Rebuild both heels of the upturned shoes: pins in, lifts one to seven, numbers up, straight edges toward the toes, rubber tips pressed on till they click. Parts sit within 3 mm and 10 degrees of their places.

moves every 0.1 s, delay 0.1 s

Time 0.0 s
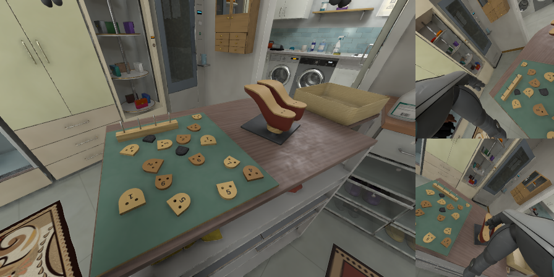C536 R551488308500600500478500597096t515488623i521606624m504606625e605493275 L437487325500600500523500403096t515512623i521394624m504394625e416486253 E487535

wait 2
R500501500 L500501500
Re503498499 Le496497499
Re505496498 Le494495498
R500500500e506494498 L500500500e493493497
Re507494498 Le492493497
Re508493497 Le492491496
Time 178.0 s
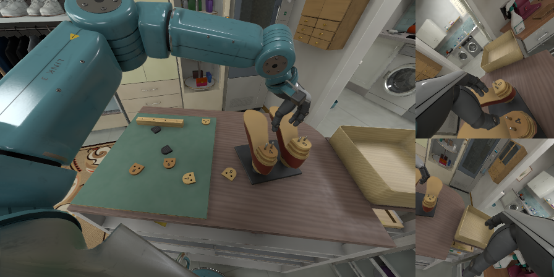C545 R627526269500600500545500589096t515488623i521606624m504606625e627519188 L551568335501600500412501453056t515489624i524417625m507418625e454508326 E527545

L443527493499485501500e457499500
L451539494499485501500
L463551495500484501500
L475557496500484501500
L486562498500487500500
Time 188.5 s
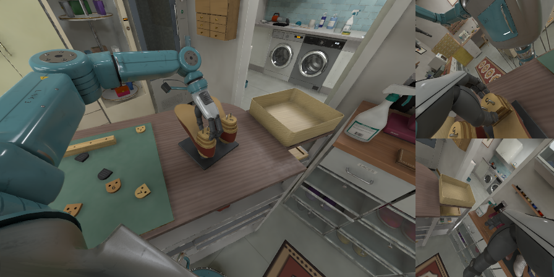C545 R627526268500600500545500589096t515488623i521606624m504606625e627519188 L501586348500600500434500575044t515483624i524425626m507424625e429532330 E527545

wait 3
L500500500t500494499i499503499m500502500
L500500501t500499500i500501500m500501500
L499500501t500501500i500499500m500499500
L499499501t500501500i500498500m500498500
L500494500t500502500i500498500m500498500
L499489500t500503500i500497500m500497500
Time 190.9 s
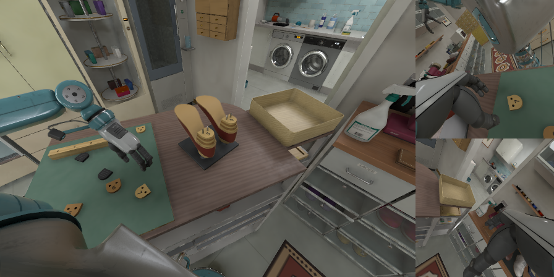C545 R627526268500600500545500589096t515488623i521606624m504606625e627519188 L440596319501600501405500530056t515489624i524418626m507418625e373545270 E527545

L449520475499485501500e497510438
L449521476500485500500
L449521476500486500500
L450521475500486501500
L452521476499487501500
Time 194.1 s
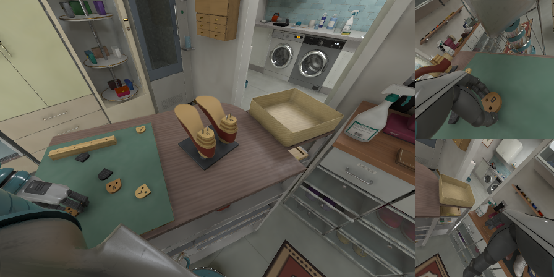C545 R627526269500600500545500589096t515488623i521606624m504606625e627519188 L395621297500600500400500491045t515484624i524424626m507424625e375544235 E527545

hold
Li500507499
Li500508499
Lt500498500i500503499m500501500
Lt500493499i499504499m500503499
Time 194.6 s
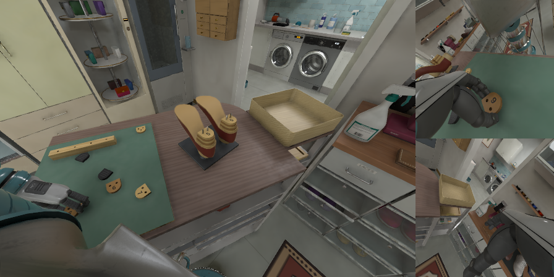C545 R627526269500600500545500589096t515488623i521606624m504606625e627519188 L395621297500600500400500491045t515485624i524426626m507424625e375544235 E527545

Lt501489499i499506499m500504499
Lt501488499i499507499m500504499
Lt501490499i499508499
Li499509499m499505499
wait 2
L499497500
L500492500
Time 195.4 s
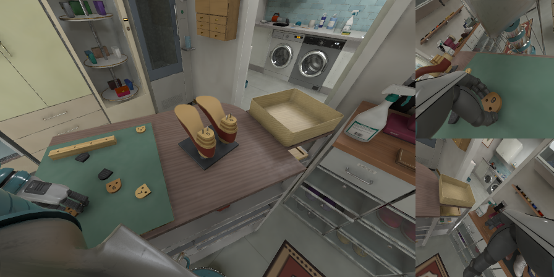C545 R627526269500600500545500589096t515488623i521606624m504606625e627519188 L395621297500600500400500491041t515482624i524426626m506426625e375543235 E527545

L507487504
L515484508500499500500
L527481515500496500500
L537479521500493500500
L544477525500491500500
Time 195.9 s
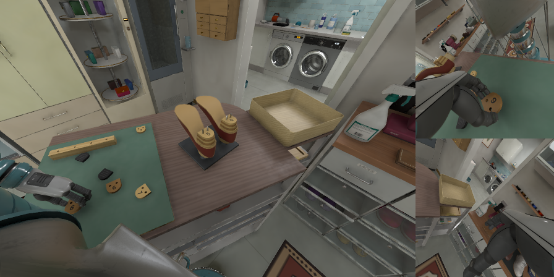C545 R627526269500600500545500589096t515488623i521606624m504606625e627519188 L403613301500600500401499487041t515483624i524427626m506426625e375540237 E527545

L546475527500490499500
L547474527500489499500
L548475527501489499500e496494529
L548475527501489499500e497495535
L548475527500489499500e498496541
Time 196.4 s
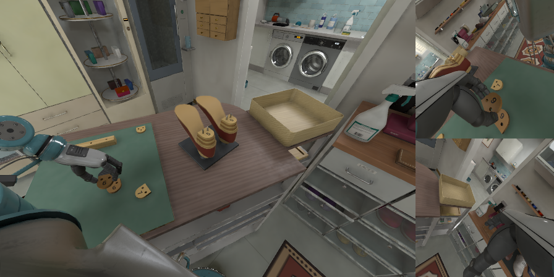C545 R627526268500600500545500589096t515488623i521606624m504606625e627519188 L430598317500600500405500467041t515483624i524427626m506426625e372535251 E527545

L548475527500488500500e500497546
L548476527500488500500
L548476527500489499500t501489498i499507498m500503499
L549476527500489499500
L549477528500488499500
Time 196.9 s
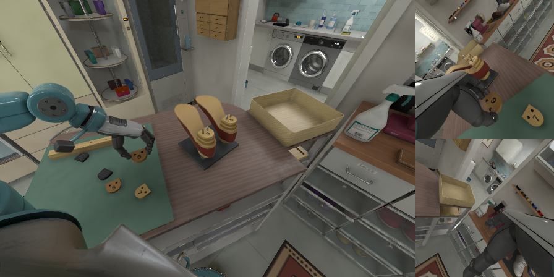C545 R627526268500600500545500589096t515488623i521606624m504606625e627519188 L456585331499600500414499449041t515483624i524427625m506426625e375535280 E527545

L549478528501488499500
L549480528501489499500
L548482527500489499500
L543489523500492500500e537503546
L535495519501495500500
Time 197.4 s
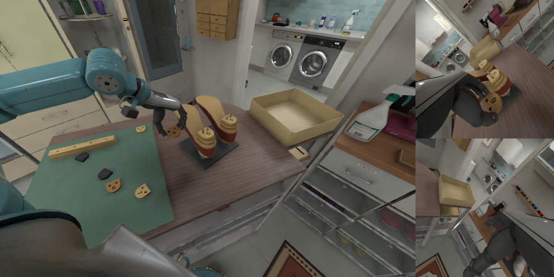C545 R627526268500600500545500589096t515488623i521606624m504606625e627519188 L479576344500600499424500435041t515483624i524427625m506426625e393539310 E527545

L524499513501497500500
L514502508
L506503504
hold
hold
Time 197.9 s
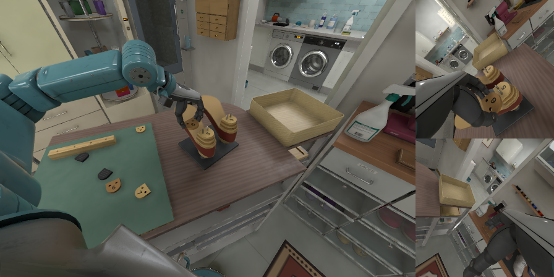C545 R627526268500600500545500589096t515488623i521606624m504606625e627519188 L488576349500600500427500432041t515483624i524427625m506426625e400540316 E527545

hold
hold
L505500500
L512501499500499500500
L521501499499499500500
L527502500499498501500
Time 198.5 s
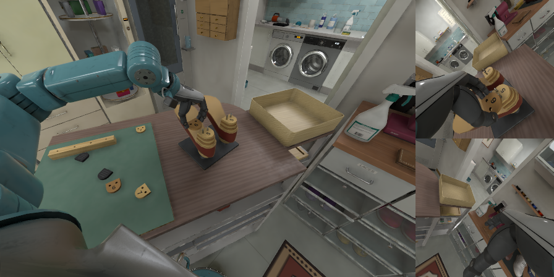C545 R627526268500600500545500589096t515488623i521606624m504606625e627519188 L494576349500600499427499431041t515483624i524427625m506426625e404540319 E527545

L524503500
L516505500
L507507500
L502509500t500489499m501502500
L501510500
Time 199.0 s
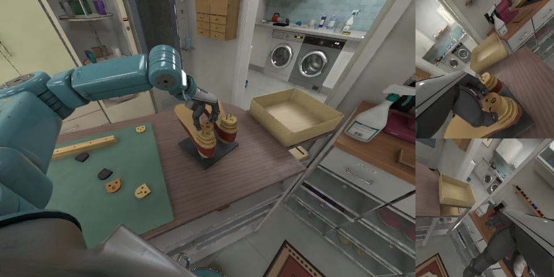C545 R627526268500600500545500589096t515488623i521606624m504606625e627519188 L500580349499600499428499430041t515483624i524427625m507426625e411541323 E527545

L500511500500501500500
L500512500500502500500
L500511501500503500500
L500507501
hold
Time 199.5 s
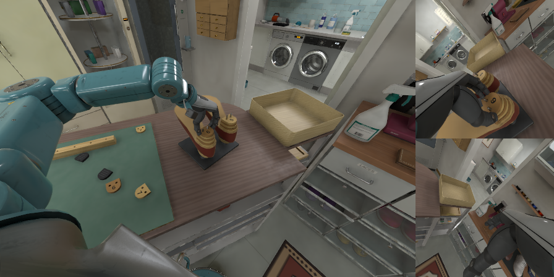C545 R627526268500600500545500589096t515488623i521606624m504606625e627519188 L500584349499600499426499433042t514483624i524427625m507426625e410544323 E527545

hold
L500500500t501494500i500503500m500502500
Lt501500500i500501500m500501500
L499500499t500501500i500499500m500499500
L499499499t500502500i500498500m500498500
L499494499t500502500i500498500m500497500
L499488499t500503500i500498500m500497500
L493481497t500503500i500494500m500495500
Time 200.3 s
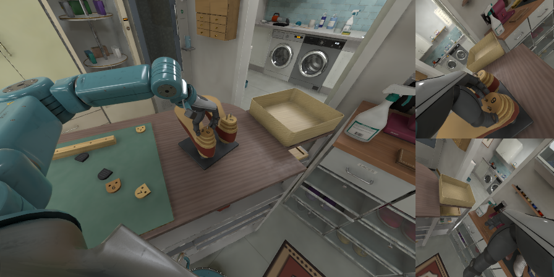C545 R627526268500600500545500589096t515488623i521606624m504606625e627519188 L500582349499600499426499433047t514486625i524424626m507423625e410543323 E527545

L485478495t501502500
L472484490500501500500
L460494484500503500500m499499500
L451504480500503500500
L448512479499503500500
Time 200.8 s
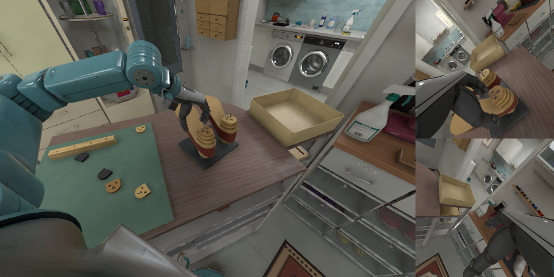C545 R627526268500600500545500589096t515488623i521606624m504606625e627519188 L483576343499600500424499435054t515488625i524419626m506418625e395540311 E527545

L448518479499504500500
L449521480500504500500
L449523480500503500500
L449525480500503500500e475490437
L450526481499504500500e481491439
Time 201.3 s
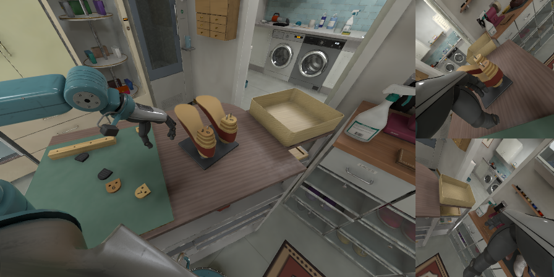C545 R627526268500600500545500589096t515488623i521606624m504606625e627519188 L459586333499600500421500439054t515488625i524419626m506418625e375535280 E527545

L451527481499504500500e488491444
L451529482500503500500e494491450
L452530482500503500500e497494455
L454532482500504501500e500498465
L457533483500504501500e501504471
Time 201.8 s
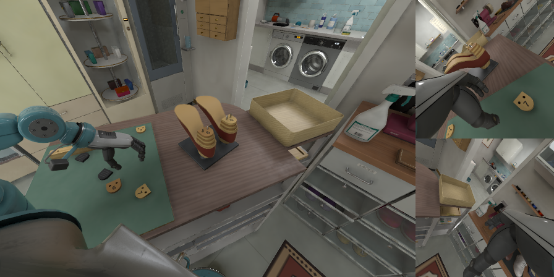C545 R627526268500600500545500589096t515488623i521606624m504606625e627519188 L431603322501600500417500445054t515488625i524419626m506418625e372532254 E527545

L464531486500503501500
L473527490500502500500
L483520494
L490513497500501501500
L496506498
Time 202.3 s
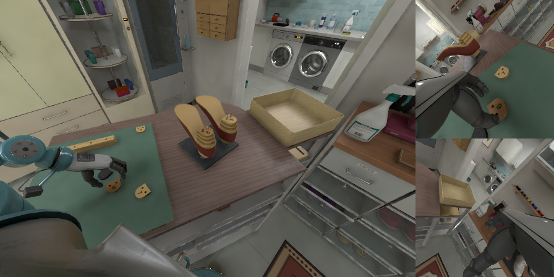C545 R627526268500600500545500589096t515488623i521606624m504606625e627519188 L418615317500600500415500447054t515488625i524419626m506418625e373535248 E527545

hold
L500500500
hold
hold
hold
L500505501t500497500i499501500m500501500
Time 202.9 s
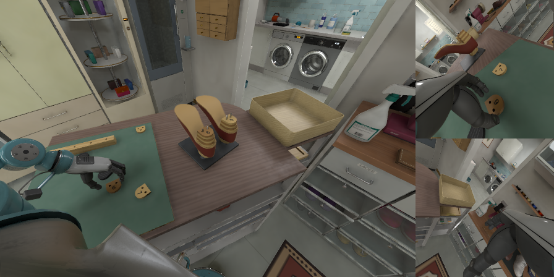C545 R627526268500600500545500589096t515488623i521606624m504606625e627519188 L418616317500600500415500448054t515488625i524419626m506418625e373535248 E527545

L500510502t501489499i499505500m500505499
L500513502t500496500i500502500m500502500
L500512501t500502500
L500507500
Li500499500
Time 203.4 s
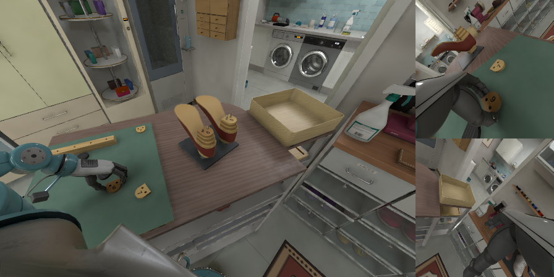C545 R627526268500600500545500589096t515488623i521606624m504606625e627519188 L418620318500600500415500448048t515484624i524422625m506421625e372537251 E527545

hold
Lt499503500
Lt500499500i500503500m500502500
Lt500496500i500505500m500505500
L499501499
Lt500495500i500505500m500505500
Lt499500500i500506500m501500500
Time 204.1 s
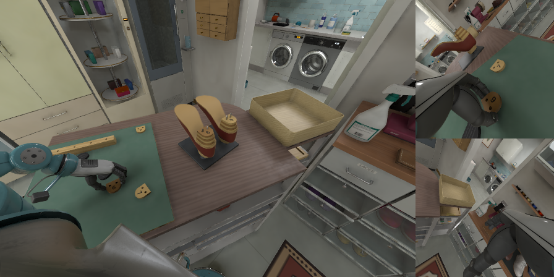C545 R627526268500600500545500589096t515488623i521606624m504606625e627519188 L418620318500600500415500448043t515483625i524424626m506425625e372537250 E527545

Lt500498500i500502500m500501500
Lt500493499i499503499m500503499
Lt501489499i499504499m500505499
Lt501488498i499505499
Lt501488498i500505499m500505499
Lm500506499
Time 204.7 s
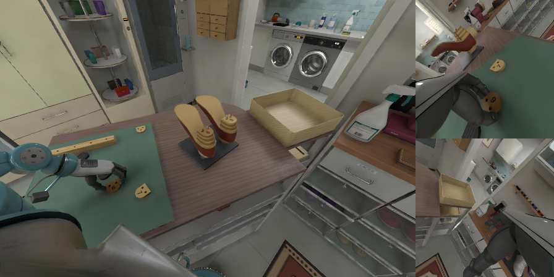C545 R627526268500600500545500589096t515488623i521606624m504606625e627519188 L418620318500600500415500448042t515482624i524426625m507425625e372537250 E527545

L501500500i500506499
L500496500
L501489500
L504477502500499500500
L509467505
L518459510500499500500e500491501
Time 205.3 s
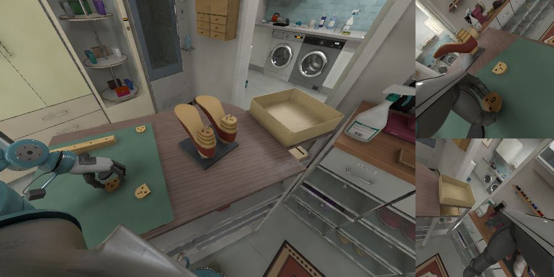C545 R627526268500600500545500589096t515488623i521606624m504606625e627519188 L419612319500600500415500447041t515482624i524426625m507426626e373533249 E527545

L528454516500498500500
L537456521500497500500
L542461524
L546466527500497499500
L549469528500497499500
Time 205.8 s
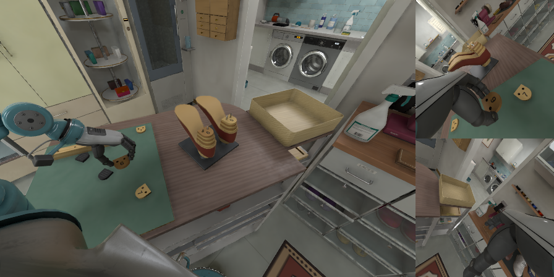C545 R627526269500600500545500589096t515488623i521606624m504606625e627519188 L439590330499600500417499444041t515482624i524426625m507426626e373531264 E527545

L550472528500497499500
L551474529500497499500
L552477530500497499500
L552479531501497500500
L553481530501497500500
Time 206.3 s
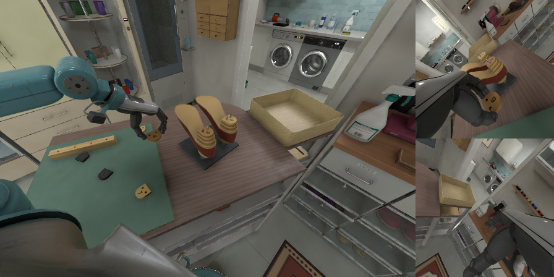C545 R627526269500600500545500589096t515488623i521606624m504606625e627519188 L466577345500600500420499440041t515482624i524426625m507426626e383538297 E527545

L554482530501497499500e545510556
L554484531500497499500
L554487531500497500500
L555492530501498500500
L554497530501498500500
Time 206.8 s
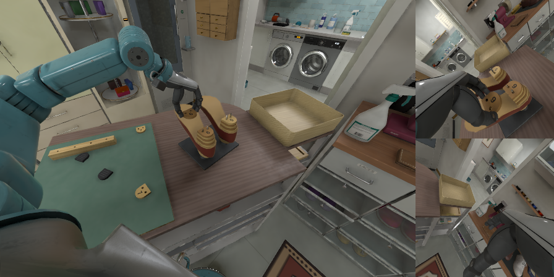C545 R627526268500600500545500589096t515488623i521606624m504606625e627519188 L494569362500600499424500435041t515482624i524426625m507426626e410541323 E527545

L546504526501498500500
L537510521e536501514
L524513514
L513512508
L505507503t502489498m499506498
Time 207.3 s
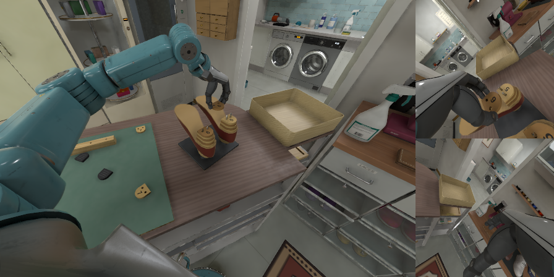C545 R627526268500600500545500589096t515488623i521606624m504606625e627519188 L512573371500600500425500434041t515482624i524426625m507426626e427542330 E527545

L501503501
hold
hold
hold
L504501499
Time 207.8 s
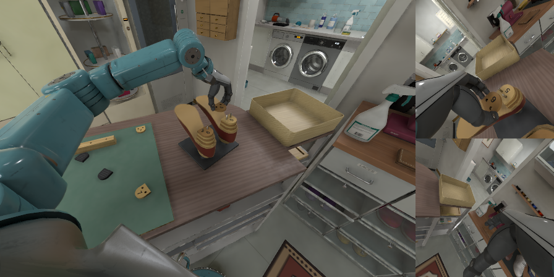C545 R627526268500600500545500589096t515488623i521606624m504606625e627519188 L512574371500600500425500434041t517482624i524426625m506426625e428543330 E527545

L510503497500501500500
L519505495500502501500
L523507494501502501500
L520508495501502501500
L513508497t499488499i499505500m500505499
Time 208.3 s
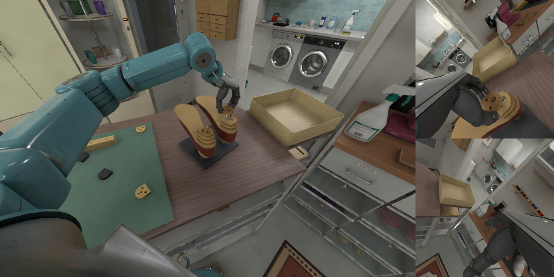C545 R627526268500600500545500589096t515488623i521606624m504606625e627519188 L521577369499600501423499436041t517482624i524426625m506426625e434544332 E527545

L506508498
L502509499
L500510500
L500511500500499500500
L500511500500498500500
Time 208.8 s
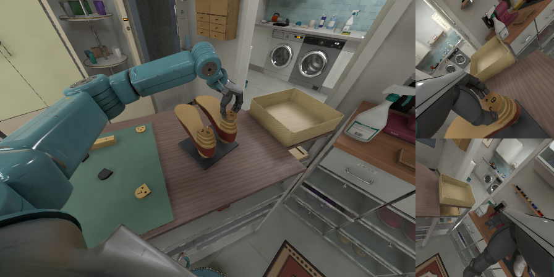C545 R627526268500600500545500589096t515488623i521606624m504606625e627519188 L522582369499600501423500436041t515482625i524425626m506426625e436546332 E527545

L500510500500497500500
L500507500
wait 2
L499500500t501492499i500504499m500504499
Lt500497500i500501500m500502500
Lt500501500i500499500m500499500
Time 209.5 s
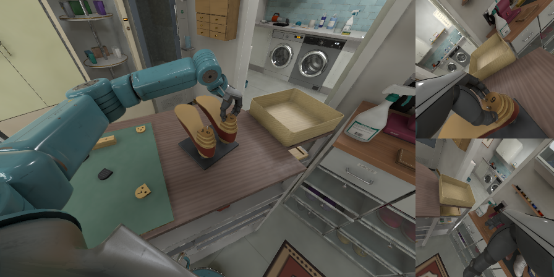C545 R627526268500600500545500589096t515488623i521606624m504606625e627519188 L522584369499600501425500434042t515482625i524425626m506425626e435547331 E527545

L499499499t500501500i500499500m500499500
L499493499t500502500i500498500m500498500
L498486500t500503500i500498500m500498500
L489477503t500505500i500495500m500496500
L476472506500501500500t500503500i500497500m500497500e481486497
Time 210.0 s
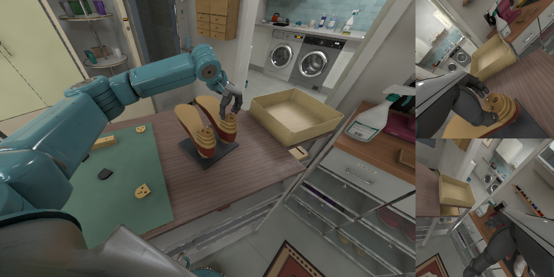C545 R627526268500600500545500589096t515488623i521606624m504606625e627519188 L520579369499600501425500434050t515486625i524421626m506421626e434545331 E527545

L459475510500503500500e468487493
L446482513500505500500e458492488
L439489514499505500500
L437494515499505500500
L437499515499505500500
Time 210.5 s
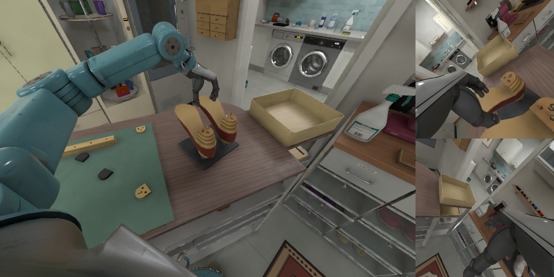C545 R627526268500600500545500589096t515488623i521606624m504606625e627519188 L489570376499600501420500441053t515487625i524419626m506419626e414541325 E527545

L437502515500505500500i500501499
L437504515500505500500t500500499
L437506515500505500500
L438510515500505500500
L439514515500505501500
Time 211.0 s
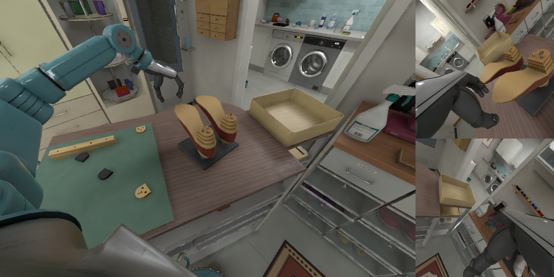C545 R627526268500600500545500589096t515488623i521606624m504606625e627519188 L459573383500600501415500447052t515487624i524420625m506419626e399542315 E527545

L440518514500506501500
L441522514499506500500
L444529513500505500500e497502497
L449536512500505501500
L456544511500505501500
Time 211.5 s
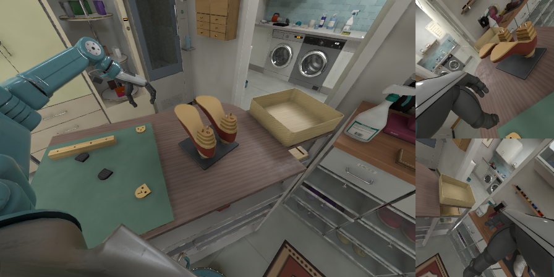C545 R627526268500600500545500589096t515488623i521606624m504606625e627519188 L427588391501600500410500457052t515487624i524420625m506419626e397544313 E527545

L466551508500505500500
L477550505500504501500
L487544503500503501500
L495532502
L499520501
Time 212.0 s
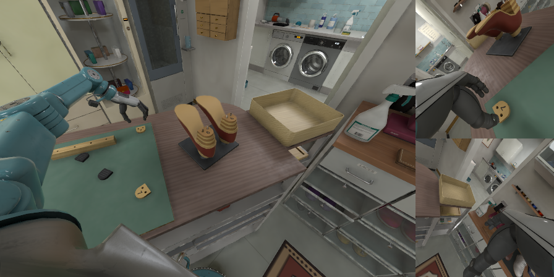C545 R627526268500600500545500589096t515488623i521606624m504606625e627519188 L418610393501600499408500462052t515487624i524420625m506419626e405552318 E527545

L499509500
hold
hold
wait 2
L500505501t500497500i500501500m500502499
L500511502500499500500t500489499i499505500m500506498
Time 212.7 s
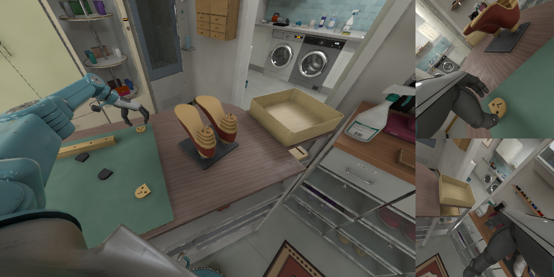C545 R627526268500600500545500589096t515488623i521606624m504606625e627519188 L418612393500600500408500462052t515487624i524420625m506419626e406554319 E527545

L500516501t500496500i500501500m500502499
L500518500t500502500
L500517500m500498501
L500513500
L500507500
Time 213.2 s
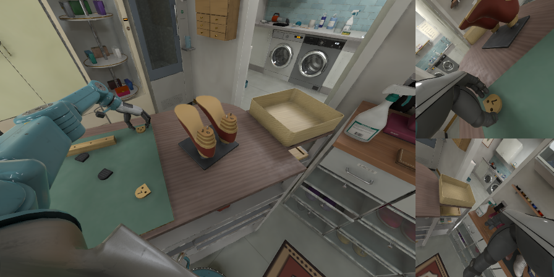C545 R627526268500600500545500589096t515488623i521606624m504606625e627519188 L418621393500600500408500461048t515485624i524422625m506421625e411557321 E527545

hold
hold
Lt500500501
Lt500497501i500502501m500502501
Lt500495500i500505500m500505500
L500502501t500495500i500505500
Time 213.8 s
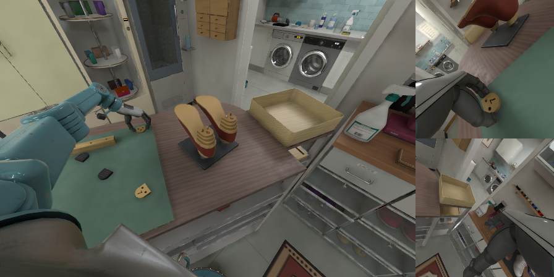C545 R627526269500600500545500589096t515488623i521606624m504606625e627519188 L418620394500600500408500461046t515484625i524424626m506422626e412557321 E527545

Lt500495500i500505500m500506500
Li500505500m500505500
Lt499500500i500499500m500505500
Li500499500m500506500
Lt499496499i500502499m500501499
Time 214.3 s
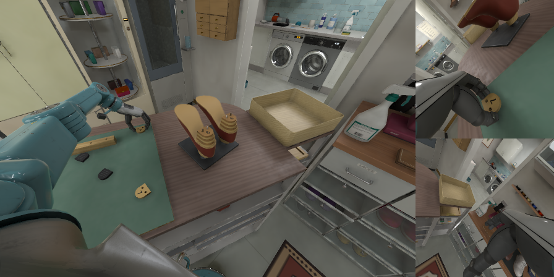C545 R627526268500600500545500589096t515488623i521606624m504606625e627519188 L418620394500600500408500461042t516484625i524426625m506428626e413557322 E527545

Lt500490499i499505500m500502499
Lt500486498i499506499m500503498
Lm500505499
L500501500i500506499
L500497500
L501490500
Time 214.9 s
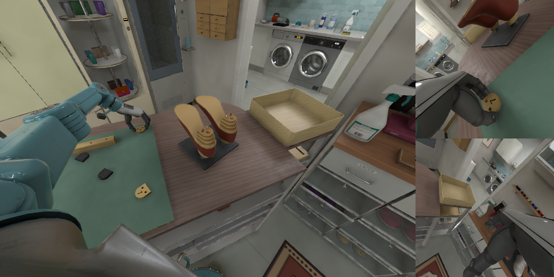C545 R627526268500600500545500589096t515488623i521606624m504606625e627519188 L418620394500600500408500461039t515482624i524428625m507428625e412557321 E527545

L501479500t501488498i499506499
L502468499501499500500
L505456499501498500500e475479487
L509448498500497500500
L514444496499496499500
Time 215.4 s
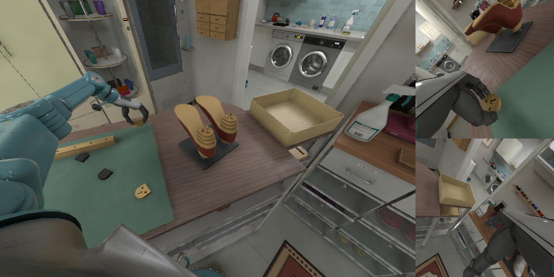C545 R627526269500600500545500589096t515488623i521606624m504606625e627519188 L420602393500600500409500458039t515482624i524428625m507428625e401549316 E527545

L519444495500495499500
L526447495500495500500
L534452493500496500500
L543460492500496500500
L549468491500495499500
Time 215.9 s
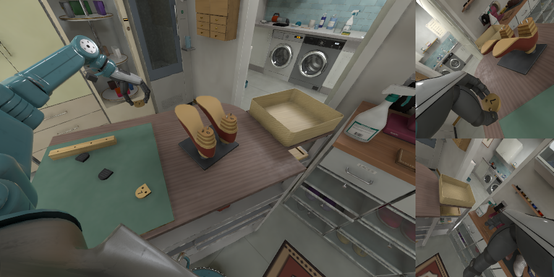C545 R627526269500600500545500589096t515488623i521606624m504606625e627519188 L436576390499600500413500451039t515482624i524428625m507428625e397542314 E527545

L554478490500495499500
L557486489500495499500e509496508
L559494488499495499500e512497510
L559499488499495500500t502489499
L559504488500496500500
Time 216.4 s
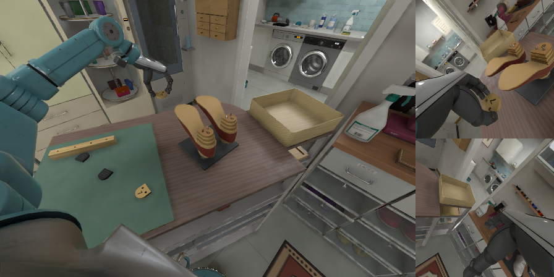C545 R627526268500600500545500589096t515488623i521606624m504606625e627519188 L466569384499600500418499443039t515482624i524428625m507428625e403540318 E527545

L559507488500496499500
L559509488500495499500
L559510489500495499500
L558510489500496500500e532501515
L556510489500496500500
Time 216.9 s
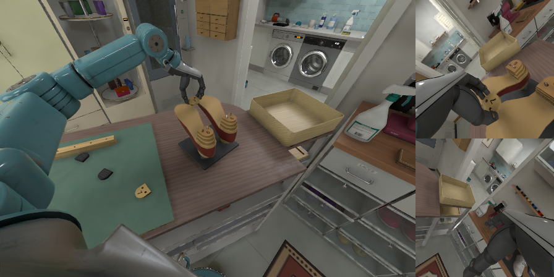C545 R627526268500600500545500589096t515488623i521606624m504606625e627519188 L497573378500600500422500437039t516482625i524428625m507428625e418542327 E527545

L549507490500497500500
L539506492500498499500
L526503495
L516502497
L508500498
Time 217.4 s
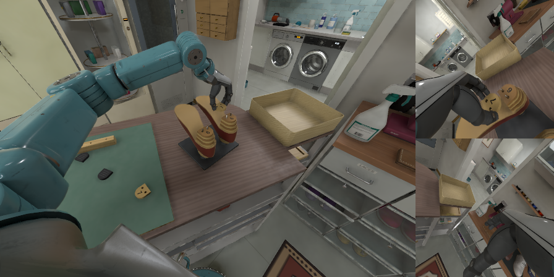C545 R627526268500600500545500589096t515488623i521606624m504606625e627519188 L515576374500600500425500434039t516482625i524428625m507428625e431543331 E527545

hold
hold
hold
hold
L504501497
L509502493500501500500
